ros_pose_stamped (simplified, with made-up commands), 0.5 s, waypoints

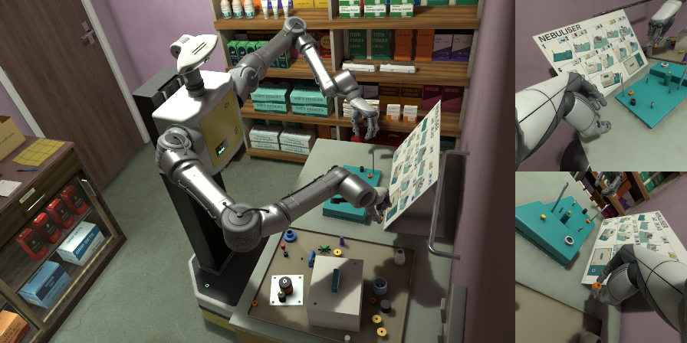R 707 -43 102, 25 -1 -97, 0 100 -1, 5, tips 16 35 134, 17 63 135, 7 48 69, -11 46 61. L 524 353 108, 2 -37 -93, -97 21 -11, 32, tips 15 -27 134, 25 -74 136, 7 -75 135, -11 -43 71. Base. Camera 961 -970 1168, -46 61 -65, 87 46 -18
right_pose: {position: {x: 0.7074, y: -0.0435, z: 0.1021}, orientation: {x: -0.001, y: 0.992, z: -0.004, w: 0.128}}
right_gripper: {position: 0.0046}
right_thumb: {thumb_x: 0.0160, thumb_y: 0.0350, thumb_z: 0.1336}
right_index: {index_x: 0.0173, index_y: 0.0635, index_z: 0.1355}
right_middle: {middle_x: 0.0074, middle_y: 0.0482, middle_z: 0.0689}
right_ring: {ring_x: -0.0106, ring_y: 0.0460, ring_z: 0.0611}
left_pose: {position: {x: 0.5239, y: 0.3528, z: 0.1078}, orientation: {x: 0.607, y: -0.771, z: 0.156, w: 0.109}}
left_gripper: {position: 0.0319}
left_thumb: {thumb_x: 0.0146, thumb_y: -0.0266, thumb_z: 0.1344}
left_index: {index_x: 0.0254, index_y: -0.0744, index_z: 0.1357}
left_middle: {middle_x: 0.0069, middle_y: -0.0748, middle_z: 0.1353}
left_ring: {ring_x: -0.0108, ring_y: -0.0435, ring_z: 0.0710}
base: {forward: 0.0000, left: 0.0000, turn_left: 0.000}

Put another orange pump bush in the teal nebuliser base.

right_pose: {position: {x: 0.6409, y: 0.0597, z: 0.0944}, orientation: {x: -0.001, y: 0.992, z: -0.001, w: 0.127}}
right_gripper: {position: 0.0000}
right_thumb: {thumb_x: 0.0171, thumb_y: 0.0406, thumb_z: 0.1319}
right_index: {index_x: 0.0180, index_y: 0.0586, index_z: 0.1336}
right_middle: {middle_x: 0.0074, middle_y: 0.0477, middle_z: 0.0700}
right_ring: {ring_x: -0.0106, ring_y: 0.0463, ring_z: 0.0615}
left_pose: {position: {x: 0.5239, y: 0.3529, z: 0.1078}, orientation: {x: 0.607, y: -0.771, z: 0.157, w: 0.108}}
left_gripper: {position: 0.0315}
left_thumb: {thumb_x: 0.0149, thumb_y: -0.0272, thumb_z: 0.1339}
left_index: {index_x: 0.0262, index_y: -0.0745, index_z: 0.1354}
left_middle: {middle_x: 0.0069, middle_y: -0.0751, middle_z: 0.1348}
